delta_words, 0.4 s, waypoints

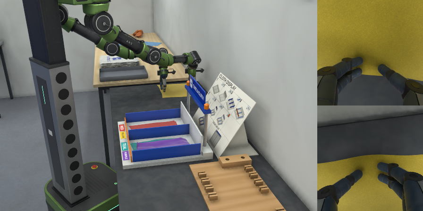R 216 778 2057, 3 100 0, 15 -1 -99, 27, tips 0 -23 146, 12 22 147, -12 21 146. L 20 778 2029, 0 100 1, 14 1 -99, 28, tips 0 23 146, 12 -21 147, -12 -22 147. Base. Camera 795, -1 41 91, 100 2 0

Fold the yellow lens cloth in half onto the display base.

R down 2 near 1 tipaway 0 close 9t500502500i500493500m500494500 L down 1 tipaway 0 close 13t500494500i500507500m500507500 B500500500
